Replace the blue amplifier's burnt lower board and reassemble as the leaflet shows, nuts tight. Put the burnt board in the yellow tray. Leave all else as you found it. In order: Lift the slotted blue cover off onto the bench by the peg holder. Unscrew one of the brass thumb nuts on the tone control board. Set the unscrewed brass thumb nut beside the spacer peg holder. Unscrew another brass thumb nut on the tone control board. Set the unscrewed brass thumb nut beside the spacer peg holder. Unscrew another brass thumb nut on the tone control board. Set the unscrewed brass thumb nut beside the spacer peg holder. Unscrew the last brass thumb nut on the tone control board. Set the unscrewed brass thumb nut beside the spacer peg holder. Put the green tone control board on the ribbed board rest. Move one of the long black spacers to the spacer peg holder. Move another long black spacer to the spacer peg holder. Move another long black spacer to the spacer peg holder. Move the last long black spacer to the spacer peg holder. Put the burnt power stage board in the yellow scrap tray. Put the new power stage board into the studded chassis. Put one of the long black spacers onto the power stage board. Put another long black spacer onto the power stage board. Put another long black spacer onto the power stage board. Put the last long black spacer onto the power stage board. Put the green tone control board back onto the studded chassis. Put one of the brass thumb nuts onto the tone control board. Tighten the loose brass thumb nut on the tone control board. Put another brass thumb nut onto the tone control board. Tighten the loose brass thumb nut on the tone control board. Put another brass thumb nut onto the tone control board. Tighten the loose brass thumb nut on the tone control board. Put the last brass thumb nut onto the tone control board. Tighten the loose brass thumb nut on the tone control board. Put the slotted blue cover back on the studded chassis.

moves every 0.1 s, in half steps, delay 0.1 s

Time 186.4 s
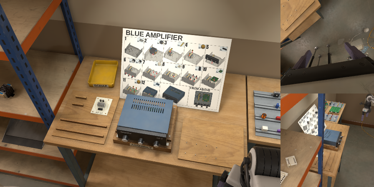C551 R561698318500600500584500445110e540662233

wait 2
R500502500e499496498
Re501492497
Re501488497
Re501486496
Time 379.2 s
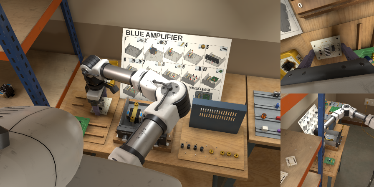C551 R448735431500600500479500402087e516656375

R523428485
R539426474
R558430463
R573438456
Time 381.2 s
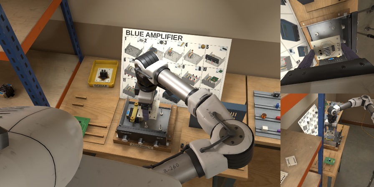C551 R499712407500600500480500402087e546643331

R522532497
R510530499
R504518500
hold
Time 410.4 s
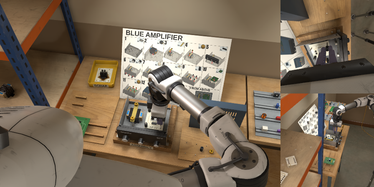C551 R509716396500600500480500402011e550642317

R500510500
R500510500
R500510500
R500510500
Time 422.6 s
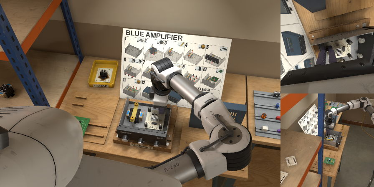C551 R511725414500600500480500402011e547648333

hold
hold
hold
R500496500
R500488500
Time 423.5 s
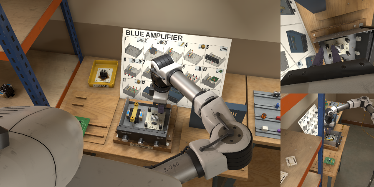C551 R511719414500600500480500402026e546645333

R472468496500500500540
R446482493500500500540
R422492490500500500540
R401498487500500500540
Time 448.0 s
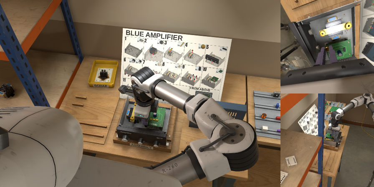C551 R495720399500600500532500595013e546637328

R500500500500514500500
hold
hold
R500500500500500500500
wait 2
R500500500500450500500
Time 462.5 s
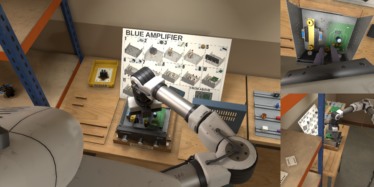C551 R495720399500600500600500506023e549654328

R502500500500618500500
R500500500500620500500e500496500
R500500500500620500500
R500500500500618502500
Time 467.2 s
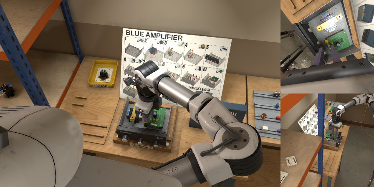C551 R500712397500600500536500593027e546633322

R568500470500400498500
R568500470500400500500e515532441
R568502470500400500500e513534441
R570506472500400498500e509530448
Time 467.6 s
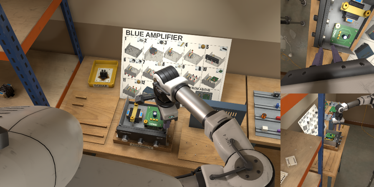C551 R514711390500600500464500593027e550639309

R567510476500400498500
R567516478500400500500
R567522478500400500500
R567524480500400498500
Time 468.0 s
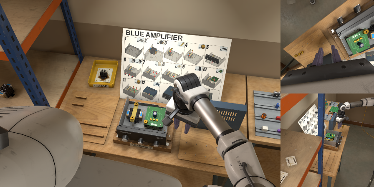C551 R527713385500600500414500552027e552646298

R567524480500400498500
R567526480500400500500
R567526480500400500500
R567524480500400498500
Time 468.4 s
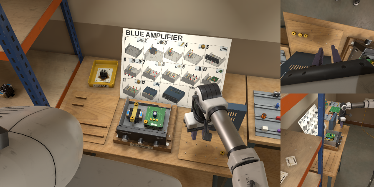C551 R544719380500600500405500470027e552652291

R567524480502400498500
R563524481500404500500
R557522483500414500500
R543514488500436498500
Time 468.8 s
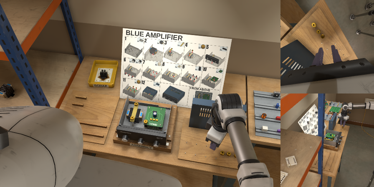C551 R558724375499600500449500414027e552656286

R525508491500462498500
R510504497500482500500
R504502498500494500500
R500500500
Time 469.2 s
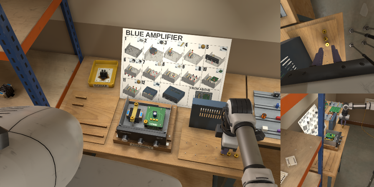C551 R564726373500600500481500402027e552658285

hold
hold
hold
R500518500
R500536500
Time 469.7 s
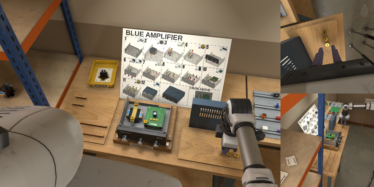C551 R565727373500600500481500402027e552658285

R500538500
R500530500
R498520500
R500508500
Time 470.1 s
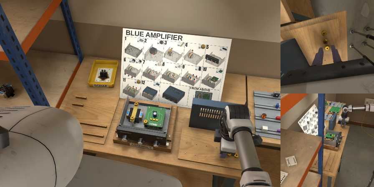C551 R564734373500600500481500402027e552661285

Re500508498
R500500498500500500480
R500502500
hold
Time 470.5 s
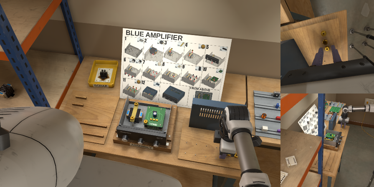C551 R564735373500600500481500402027e552663285

hold
hold
hold
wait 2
R500488500
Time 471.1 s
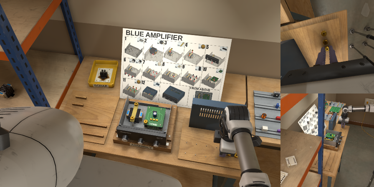C551 R564735373500600500481500402013e552663285

R500474500
R500456498
R496444500500498500500
R486440505500490500500
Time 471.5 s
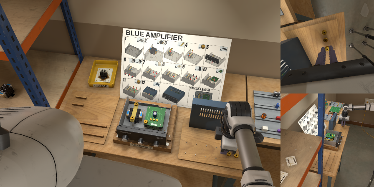C551 R564728373500600500481500402013e552660284

R471448512500478500500
R449460521500460500500
R424472532500444500500
R406476539498432500500
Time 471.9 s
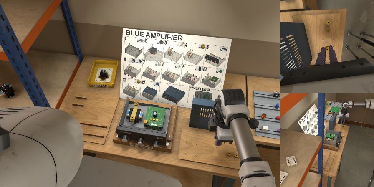C551 R556718377500600500504500400013e552654286

R395476544498422500500
R391478546500420500500
R395480548500420502500
R409484557500422502500
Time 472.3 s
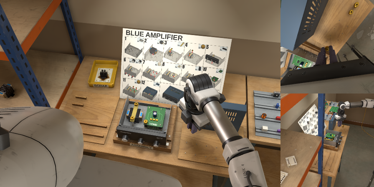C551 R533713386501600500558500418013e553651297

R422490570500424500500
R431496584500424500500
R441500591500426500500
R454508578502434500500
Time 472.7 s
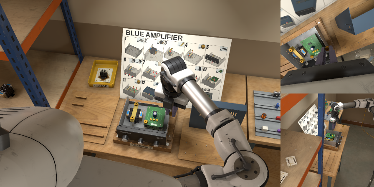C551 R517711403500600499593500464013e552651317

R467516556502444500500
R482526533502454500500
R491532518502464500500
R496524508500480500500
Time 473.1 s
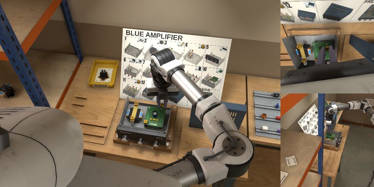C551 R511715414500600500600500503013e548654331

hold
hold
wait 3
R500502498
R500506496
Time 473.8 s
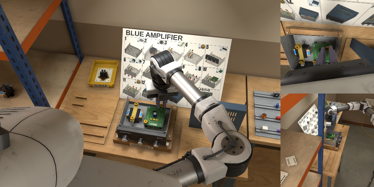C551 R510717414500600500600500509013e548656333

R500508496
R500508500
R500508500
R500508500
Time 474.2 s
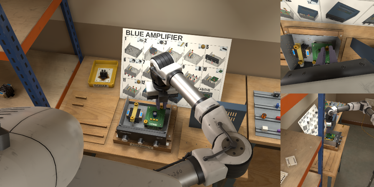C551 R510718414500600500600500509013e548657332

R500508500
R500508500
hold
R500500500
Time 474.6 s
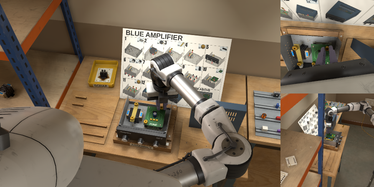C551 R511720414500600500600500509013e548657332

hold
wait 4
R498500500500550500500
R498500500500600500500
R498500500500616502500
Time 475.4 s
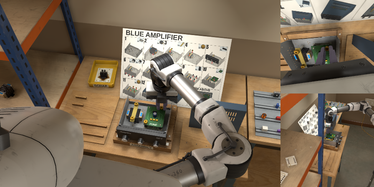C551 R510720414500600500600500494013e548657332

R498500500500618502500
R498500500500618500500
R498500500500618500500
R498500500500620502500e500500500
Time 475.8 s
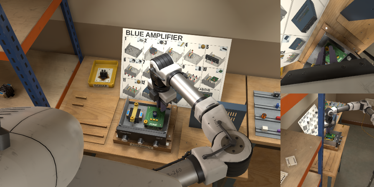C551 R510720414500600500550500413013e548655332

R498500500500620502500
R500500500500618502500
R500500500500618500500
R500500500500620500500
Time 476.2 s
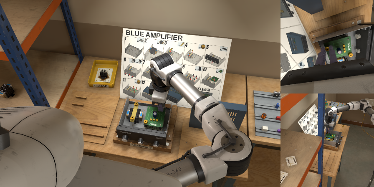C551 R510720414500600500463500407013e548654333

R500500500500620500500
R500500500500618502500
R500500500500618502500
R500500500500618500500e500494498
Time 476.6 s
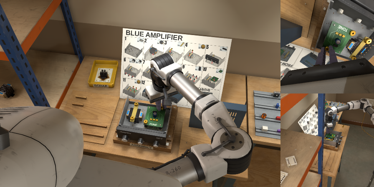C551 R510720414500600500408500460013e547652333

R500500500500618500500
R500500500500620502500
R500500500500620502500
R498500500500618502500
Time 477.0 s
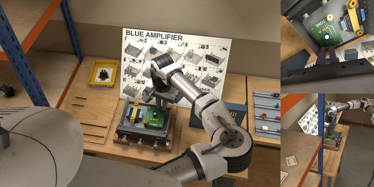C551 R511720414500600500418500557013e547650333

R498500500500618502500
R498500500500618502500
R498500500500620502500e498490500
R498500500500620502500
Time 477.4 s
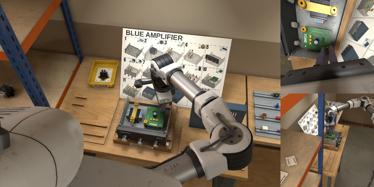C551 R511720414500600500492500600013e546646333

R498500500500612502510
R498500500500576502500
hold
R498500500500464500500
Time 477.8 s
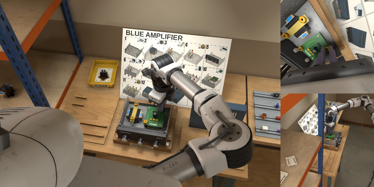C551 R511720414500600500556500583013e546643333

R498500500500408500500
R500500500500384500500
R500500500500382500500
R500500500500382498500
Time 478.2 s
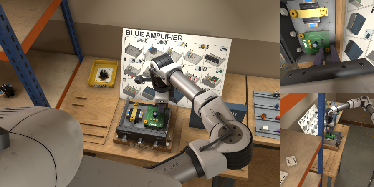C551 R510720414500600500505500600023e546645333

R500500500500380498500e504522500
R500500500500380500500
R502500500500380500500
R500500500500380500500
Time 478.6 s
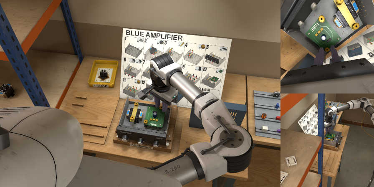C551 R510720414500600500425500566023e547649333

R500500500500382500500
R500500500502382500500
R500500500502380500500
R500500500500380498500
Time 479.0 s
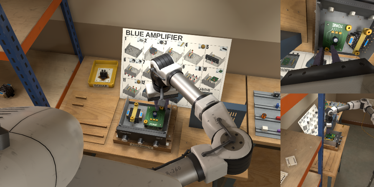C551 R510720414500600500404500472023e547652332

R500500500500382498500
R500502500500382500500
R500502500500380500500
R500500500500380500500
